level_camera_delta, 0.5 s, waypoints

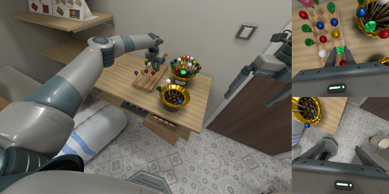R 394 319 272, 0 100 0, 96 0 -28, 128. L 84 501 754, 17 95 28, 85 0 -52, 30. Base. Camera 644, 0 75 67, 100 0 0

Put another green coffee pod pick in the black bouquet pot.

R500500500500500500500 L506401453506515501499 B500500500
